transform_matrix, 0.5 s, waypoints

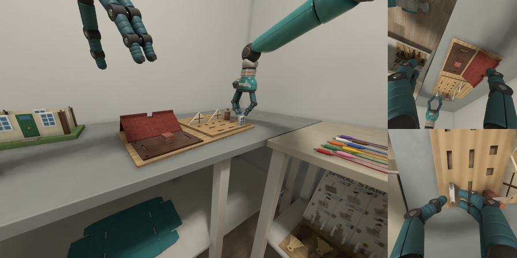R 410 -644 81, 4 -1 -100, 99 -15 4, 20, tips 0 -19 146, 12 18 147, -12 18 147. L 441 -160 238, 5 -25 -97, 99 17 0, 126, tips 0 75 145, 12 -74 147, -12 -74 147. Base. Head -46 18. Camera 160 -67 187, 66 -68 -31, -72 -70 0
right matrix: 0.150 0.988 0.040 0.410 0.989 -0.150 -0.011 -0.644 -0.005 0.041 -0.999 0.081; gripper: 0.020; thumb: 0.000 -0.019 0.146; index: 0.012 0.018 0.147; middle: -0.012 0.018 0.147
left matrix: -0.160 0.986 0.045 0.441 0.954 0.167 -0.250 -0.160 -0.254 0.003 -0.967 0.238; gripper: 0.126; thumb: 0.000 0.075 0.145; index: 0.012 -0.074 0.147; middle: -0.012 -0.074 0.147
base: 0.000 0.000 0.000
head: -0.800 0.314

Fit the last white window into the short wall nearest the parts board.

right matrix: 0.141 0.989 0.033 0.411 0.990 -0.141 -0.004 -0.643 0.001 0.033 -0.999 0.060; thumb: 0.000 -0.018 0.146; index: 0.012 0.017 0.147
left matrix: -0.160 0.986 0.045 0.441 0.954 0.167 -0.250 -0.160 -0.254 0.003 -0.967 0.239
